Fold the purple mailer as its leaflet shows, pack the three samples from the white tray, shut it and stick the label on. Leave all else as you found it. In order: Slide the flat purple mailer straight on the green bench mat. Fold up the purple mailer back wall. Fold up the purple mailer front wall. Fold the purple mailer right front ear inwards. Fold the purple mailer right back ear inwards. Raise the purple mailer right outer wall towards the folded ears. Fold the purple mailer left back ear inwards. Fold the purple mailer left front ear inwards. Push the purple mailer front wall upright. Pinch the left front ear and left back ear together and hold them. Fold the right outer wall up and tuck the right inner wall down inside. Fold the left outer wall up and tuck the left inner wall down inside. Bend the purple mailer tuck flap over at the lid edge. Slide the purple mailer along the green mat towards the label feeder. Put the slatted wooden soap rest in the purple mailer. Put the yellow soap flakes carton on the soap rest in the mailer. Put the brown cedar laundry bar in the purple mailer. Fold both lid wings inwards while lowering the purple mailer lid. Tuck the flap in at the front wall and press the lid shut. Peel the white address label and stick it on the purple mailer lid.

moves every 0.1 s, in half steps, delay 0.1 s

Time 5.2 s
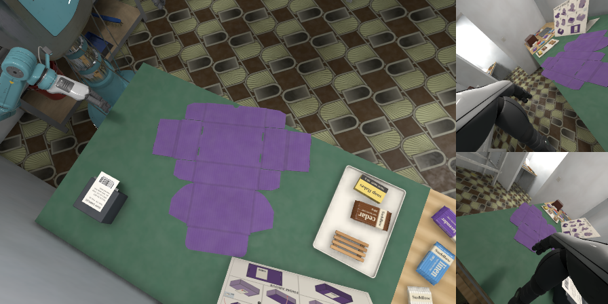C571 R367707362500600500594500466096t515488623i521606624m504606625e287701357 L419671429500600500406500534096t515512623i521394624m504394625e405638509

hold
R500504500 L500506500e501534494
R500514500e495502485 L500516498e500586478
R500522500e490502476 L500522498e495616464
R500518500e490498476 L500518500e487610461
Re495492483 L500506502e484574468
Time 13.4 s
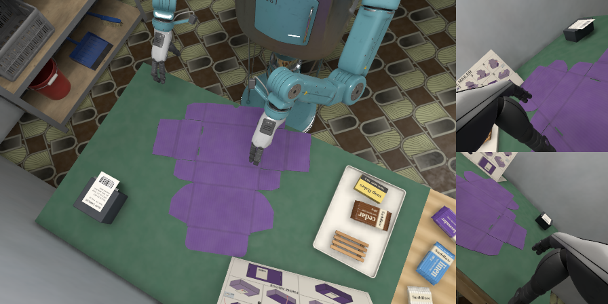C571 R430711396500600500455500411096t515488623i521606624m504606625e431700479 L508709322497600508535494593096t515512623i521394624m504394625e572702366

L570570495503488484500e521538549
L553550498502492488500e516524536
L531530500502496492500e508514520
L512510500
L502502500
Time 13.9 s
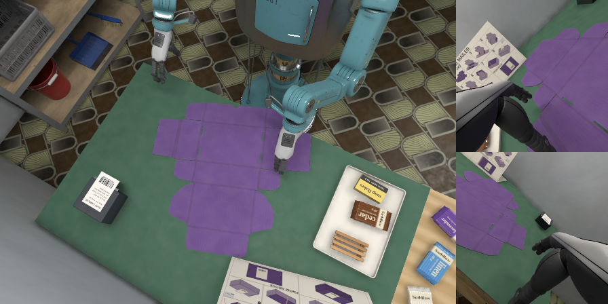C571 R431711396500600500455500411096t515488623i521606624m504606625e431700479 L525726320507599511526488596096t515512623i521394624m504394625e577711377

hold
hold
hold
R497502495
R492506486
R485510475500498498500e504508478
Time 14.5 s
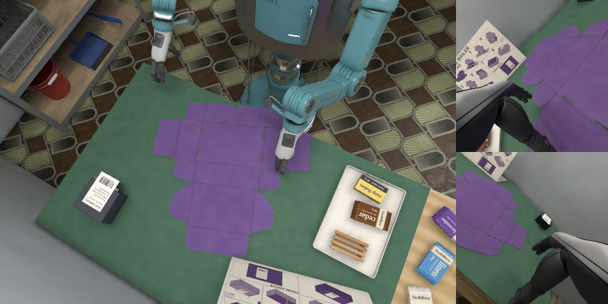C571 R430711395500600500455500411096t515488623i521606624m504606625e431701478 L525726320508599511526488596096t515512623i521394624m504394625e578711377

R479516461501498496500e507510465
R474520446501496496500e507512452
R472524433503494496500e507510440
R472528423503492496500e509508431
R475530418503490496500e511504425
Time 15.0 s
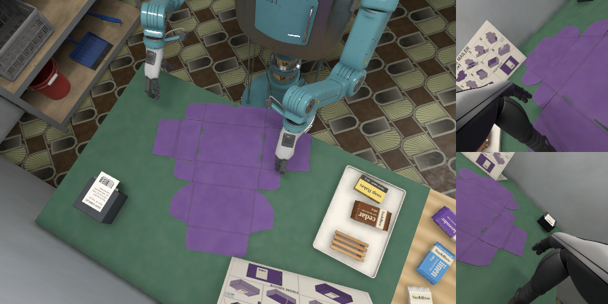C571 R424716382504600502459504409096t515488623i521606624m504606625e432703468 L525726320508599510526488596096t515512623i521394624m504394625e578711377

R480530413503488496500e511498421 L500500500
R487528408504484499500e512492417
R496524407504482501500e512486415
R501520413504482503500e514480419
R505516420505482505500e514476425
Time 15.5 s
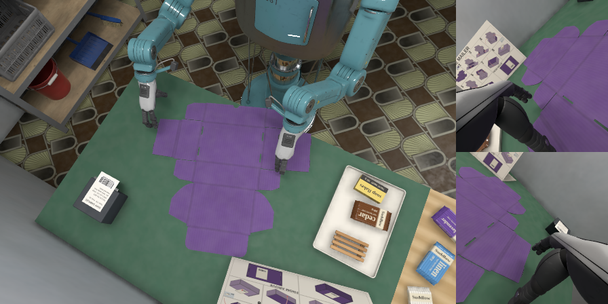C571 R420724358505600507472509405096t515488623i521606624m504606625e435701446 L525726320508599511526488596096t515512623i521394624m504394625e577711377

R508510428505482507500e515474432
R510506439503484507500
R509504453503486507500
R506502467503490505500
R504502478501494504500
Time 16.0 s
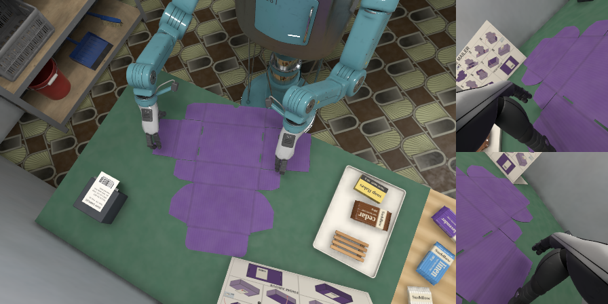C571 R422726342499599512485512402096t515488623i521606624m504606625e438695429 L525726320508599511526488596096t515512623i521394624m504394625e577711377

R502500490
hold
hold
R500500500
hold
R505510495500498500500 L506510499500498500500e510502500
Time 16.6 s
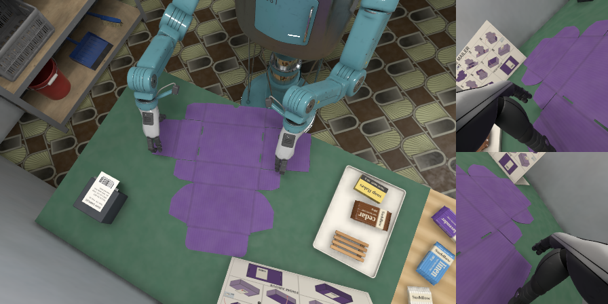C571 R422726340497599513487512402096t515488623i521606624m504606625e439693426 L525726320508599511526488596096t515512623i521394624m504394625e577711377

R511524488500496500500 L515524499500496500500e529502497
R518538481500494500500 L521538498500494500500e548502495
R523546476500494500500 L527548499500494500500e553504498
R521544478500494500500 L525546499500494500500e542506506
R513536484500496500500 L516536499
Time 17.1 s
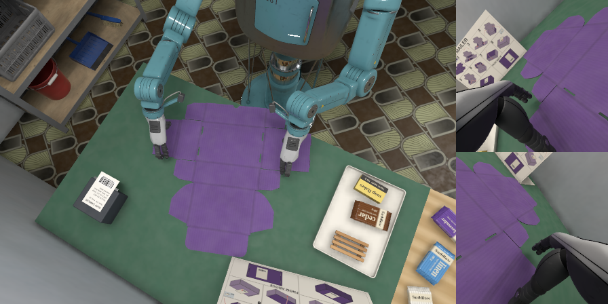C571 R426735336497599513491512401096t515488623i521606624m504606625e442694424 L530735320507599511522488597096t515512623i521394624m504394625e586712376

R508526491 L508526500500498500500
R505522497 L504522501
R502520498 L502520500
R500518500 L500518500
R500512500 L500512500
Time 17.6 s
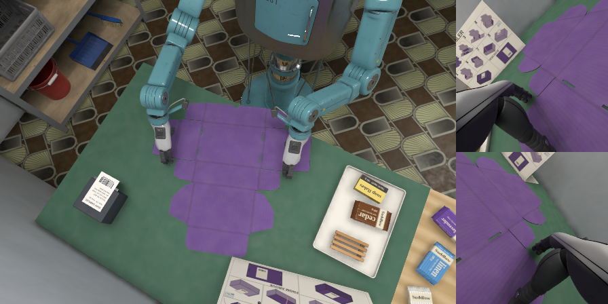C571 R428741334496599513492512401096t515488623i521606624m504606625e445694422 L532741320507599511520488597096t515512623i521394624m504394625e589713379

R500506500
hold
hold
R507502507 L496502509
R513500517 L492502519502500500500
R513500527500502500500 L494500519502502500500
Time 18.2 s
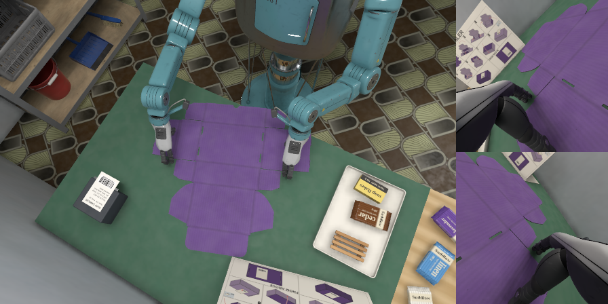C571 R428742335496599512492512401096t515488623i521606624m504607625e445695423 L531742320507599510520488597096t515512623i521394624m504393625e590714380

R512500535500504500500 L501500516502506500500
R512500541500508498500 L506502511500510500500
R515500548502512498500 L509502508500512500500
R518502556502514500500 L509500508502514500500m501502501
R520502563500516500500 L508500510502516500500
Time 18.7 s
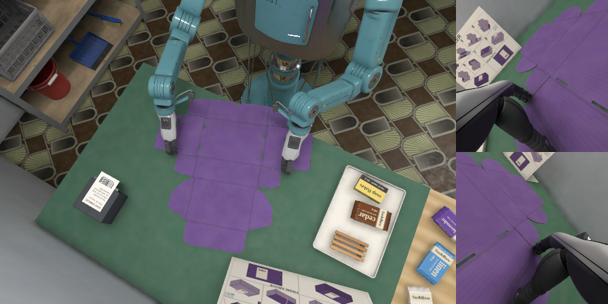C571 R432742344497599512487512402096t515488623i521606624m504607625e445702433 L532742324507599510526489596096t515512623i521394624m504393625e592714381

R522502565500516500500 L508502510500516500500
R524502566502516498500 L506502509500516500500
R524502566502516498500 L506502511502516500500m500502500
R526502566502518498500m500497501 L506502511502516498500
R526502564502516500500 L504502511502516498500
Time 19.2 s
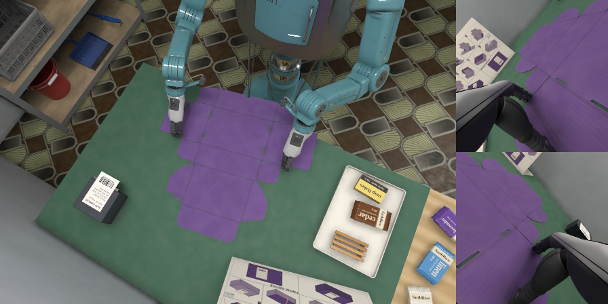C571 R438742361499599512472511405096t515488623i521606624m504608625e446710449 L534742327508599509540489591096t515512623i521394624m505393625e597714382

R523502558502514500500 L504502511502514500500
R520504547502512498500 L502502509500512500500m500502500
R516504536502510498500m500497500 L502502509500510500500
R513504529502508498500 L501502506502508498500
R511502527502506498500 L501500504502506498500
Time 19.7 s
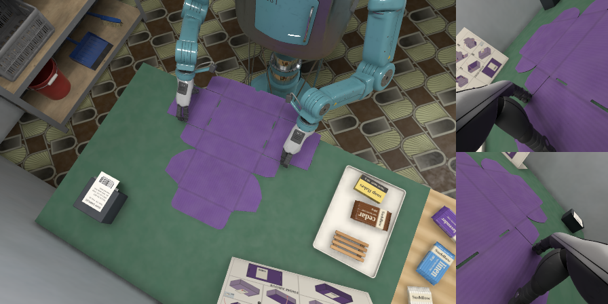C571 R444742375500599512461511409096t515488623i521606624m504607625e450714460 L535742329510599507551489585096t515512623i521394624m504395625e601714382

R510502522502506498500 L501500504500506500500m500500501
R509502518502504500500m500498501 L501502504500504500500
R506502511502502500500
R501500504 L498498500i500501500
R496484497 L497480495502502500500
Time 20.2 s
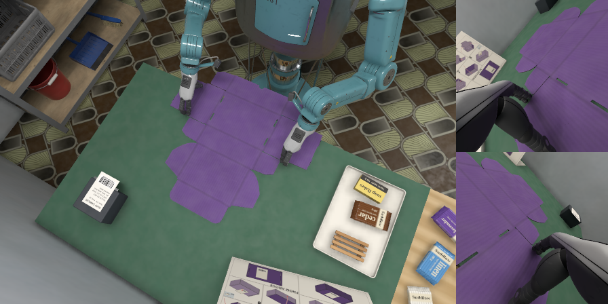C571 R447742380501599512457511411096t515488623i521606624m504606625e452715465 L535742330510599507554489583096t515512623i521394624m504394626e602714382

R493466495 L493462493502504500500
R489450492500498500500m500501500 L486462510500514502500m500499499
R482448490496492499500 L477474532499526504500
R469466490492482498500 L472488550499536506500
R459488492488472498500 L469496555498538508500
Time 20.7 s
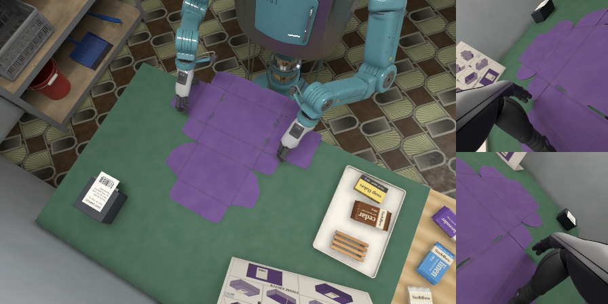C571 R444733379501599512459511409096t515488623i521606624m504605626e449713461 L532735332510599506563489577096t515512623i521395624m504394625e601713380

R454498493486468499500 L471500557498538508500
R452500493486468499500 L471502557498538508500
R452502493486468499500 L471502557498538508500
R452502493484468497500 L471502555499540506500
R452502493484468497500 L473502556499540506500
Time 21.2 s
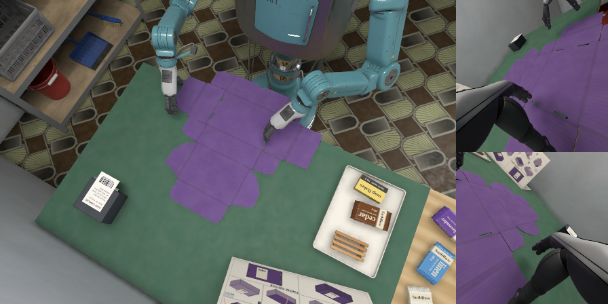C571 R432731376500600500486500401096t515488623i521606624m504606626e440708467 L524735347504600502586495551096t515512623i521395624m504394625e605713382

R452500493486468499500 L476502552499538506500
R455500491486468499500 L480504551499538504500
R452500493484470499500 L484504550500538502500
R452502493484470499500 L487506546500538502500
R454502493486468499500 L489506545502540502500
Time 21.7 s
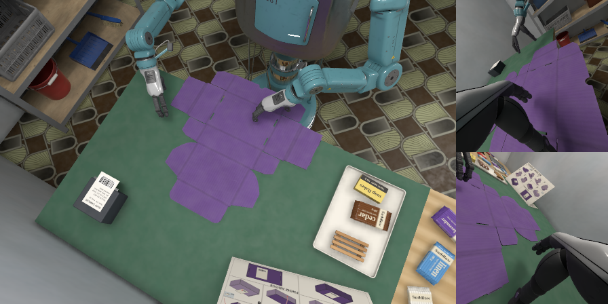C571 R420731374504599487515486402096t515488623i521606624m504606626e432703470 L518735361501600500599499517096t515512623i521395624m504394625e606713382

R456502494488470500500 L491508545502540500500
R463500493488476500500 L491508545500538500500
R478500496492486498500 L491508545500538500500
R494500499498494500500 L491506545500538500500
L492506541502536500500
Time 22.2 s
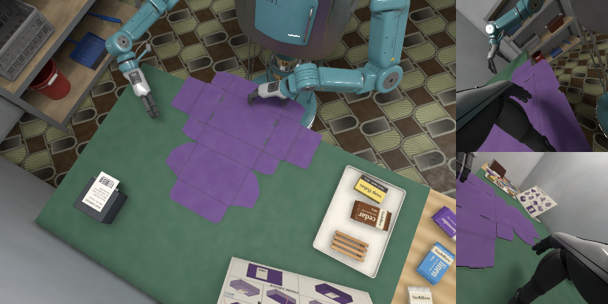C571 R410731372509597477536475410096t515488623i521606624m504606626e428699465 L515737374500600499598500481096t515512623i521395624m504394625e605712379

L493506535502532500500
L496502522500518500500
L498500508500506500500
hold
hold
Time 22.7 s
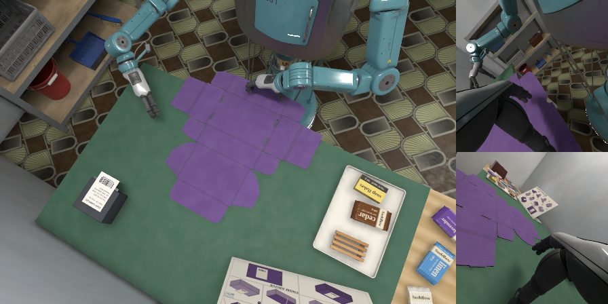C571 R410731372509597478537476410096t515488623i521606624m504606626e428699465 L514738381500600500591500460096t515512623i521395624m504394625e602711377

Rt500506502i501510496m500493500
Rt499514502i502508496m500481501
Rt498526503i503507496m499481500
Rt498535502i502507496m499485501
Rt501537497m500482497
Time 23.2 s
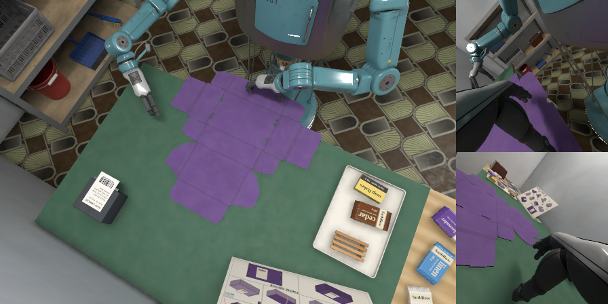C571 R410731372509597478537476410077t514507626i523611622m504588626e428699465 L514738381500600500592500460096t515512623i521395624m504394625e602711377

Rt504537492i501508496m501482496
Rt506535487i501507496m501483495
Rt507532483i501507496m501484494
Rt507528479i501507496m501484493
Rt507525476i501507495m500485491
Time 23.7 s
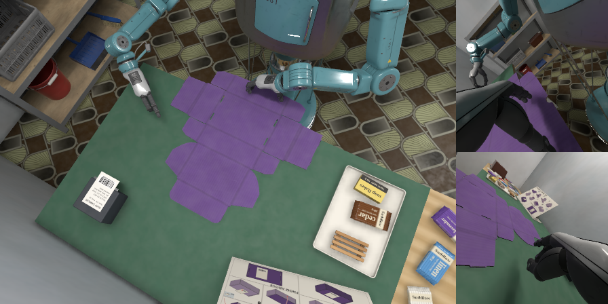C571 R410731372509597478537476410013t520562612i524619618m505561620e428699465 L514738381500600500592500460096t515512623i521395624m504394625e602711377

Rt505517479i501507495m500486490
Ri500507495m500487490
Rm500488489
Ri500507495m500489488 Li499499500m500507501
Ri501507495m500490488 Li497499500m500533495
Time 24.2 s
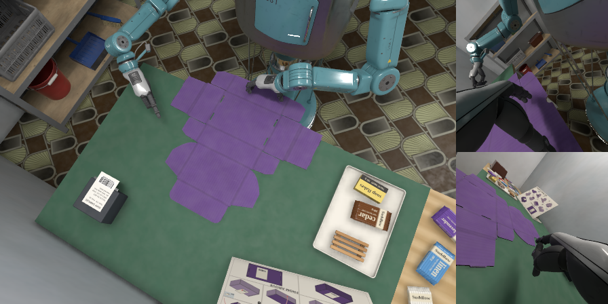C571 R410731372509597478537476410000t526583588i525627613m505540604e428699465 L514738381500600500592500460096t515512623i521395624m504394625e602711377

Ri501506495m501492487 Li495500500m501556473
Ri501506494m501493487 Li495501500m502551456
Ri501506494m500496489 Lm502528460
Ri501506494m500498491
Ri501506494m500500493 Lm500503492
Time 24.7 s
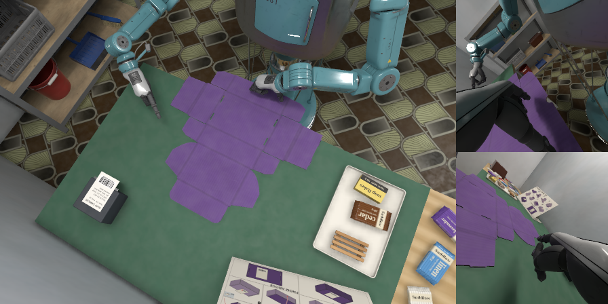C571 R410731372509597478537476410000t526583587i526633608m505528584e428699465 L514738381500600500592500460072t515512623i515394624m506456582e602711377

Ri500506494m500502494 Lm500500495
R500502498i500506494m500502495 L500502500
R502514492494498499500i500506494m500503495 L499514506500498500500
R501528484491496496500i501506494m500503496 L496528509500496500500
R503546474485494493500i501505494m500503496 L497538506500498500500
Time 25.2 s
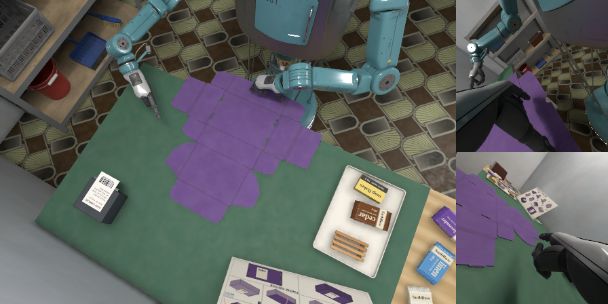C571 R411733371510596475538473411000t526583587i526640602m506531574e429699464 L514740382500600500592500461072t515512623i515394624m506456575e602711378

R505560462480494490500i501505494m500503496 L498540500500502500500
R511564455480494490500m500503496 L499538496500504500500
R515558454483494493500m500503496 L499534496500504500500
R517544463489496496500i500501499m500503496 L500520498
R518528471492498498500m500504496 L500508500
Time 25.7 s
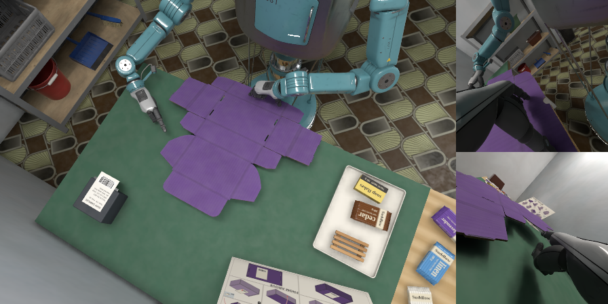C571 R413748360520590461540457419000t526583587i527645595m505536568e435703452 L513749381500600500591500459072t515512623i515394624m506456575e603713380

R522514472
R529504467498500500500m500502498 Li501501500
R543502457
R553500449498502500500
R558498444
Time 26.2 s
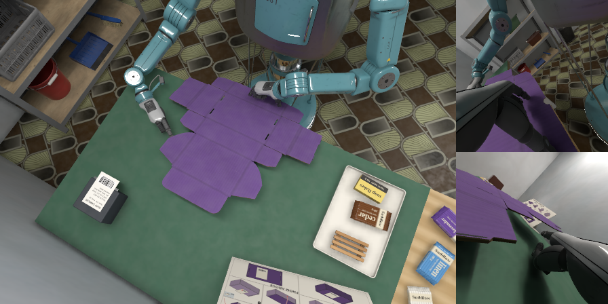C571 R422751350521589459540454421000t526583587i527645595m505540564e439704444 L513750382499600500591501459072t515512623i516394623m506456575e603713380

R555498446 L500498500i500501501
R546500454500502500500 L502482500
R535502466 L502464498498500500500i500502501
R520498481i500502497 L507462483487498504500i500501500
R507498495498500500500i501505493 L515470466476496508500
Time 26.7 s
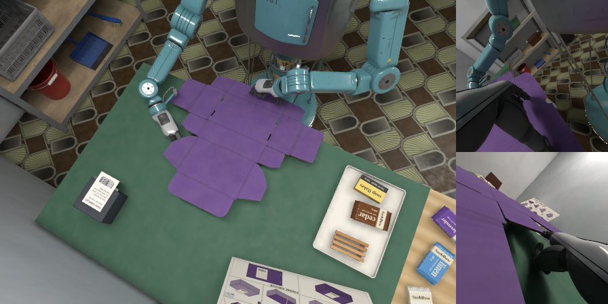C571 R434751338520589458538454420000t526583587i527645595m505540564e445705437 L514745381499600499591500459071t515512623i516395624m506456575e603712379

L519482455467494512500
Ri501504493 L522490451465494514500i500499500
Ri500503494 L522494449465494514500e544494515
L522494447465494514500
L522494447463492513500
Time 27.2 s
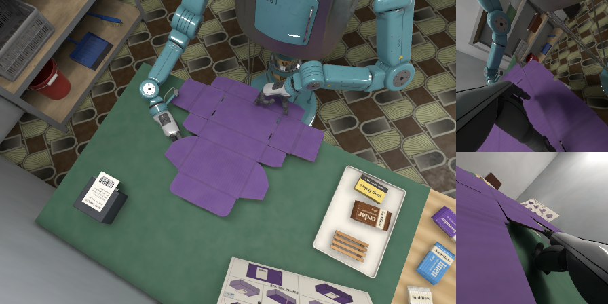C571 R434750338520588458538453420000t526583587i528649589m505540564e446705437 L519741368489595469593499464072t515512623i516394624m506456575e613710380

Ri500503495 L520494449463492513500
L520496449465494514500
Ri500502497 L520498451465494512500
Ri500499501 L517510463465494512500
Ri500496506 L511522476465496512500
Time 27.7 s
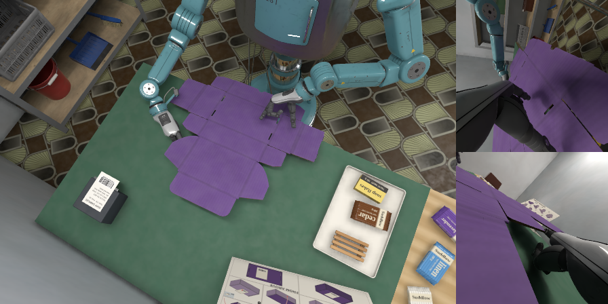C571 R434750338520588458538453420000t526583587i527651586m505540564e446705437 L523739353482578440596500470072t515512623i516395624m506456575e624707385

Ri499492511 L506530491476498508500
Ri499488515 L502534498487500504500
Ri499487514 L502536498
Ri500489510 L502536498
Ri500498501 L500532498
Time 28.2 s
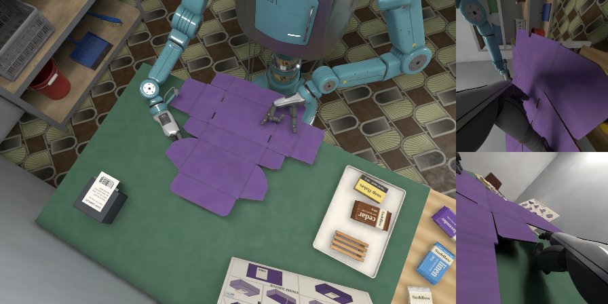C571 R434751339520588458538453420000t526583587i526635605m505540564e446705437 L524744351477566428596502471073t512513622i511394623m506456575e627708393

Ri501508491 Lt506499501
Ri501512488 Lt508498501i506501501
Ri501513486 Lt509498501i507501501
Ri501512485 Lt511497502i508501502
Ri501510485 Lt510497502
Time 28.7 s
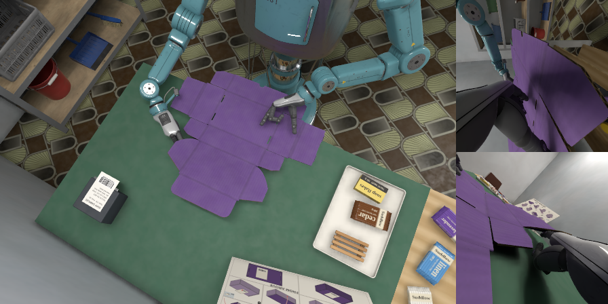C571 R434751339520588458538453420000t526583587i527644596m505540564e446705437 L524745351477565428596502471074t510514622i510394623m506456575e627709394

Ri501507489 Lt511496502i509502502
Ri501501498 L505524497t513496502i510501502
Ri501494509 Lt513495502i510501501
Ri502492511 Lt514495502i511501501
Ri502492510 Lt514495502i511502502
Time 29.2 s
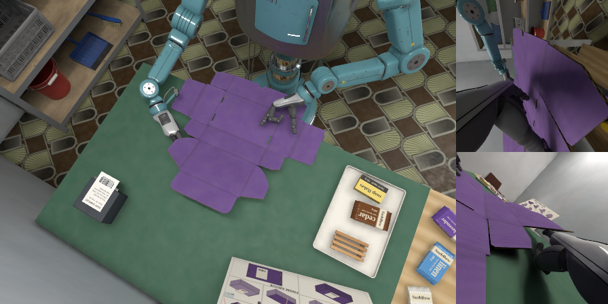C571 R434750339520588457538453420000t526583587i527646593m505540564e446705437 L524745351477565427596501472074t511514622i513394623m506456575e627709394

Ri501490511 Lt515494502i511503502
hold
Ri501498502 Lt515494503
Ri500507492 Lt515493502i510503502
Ri499506493 Lt516493502i510504502
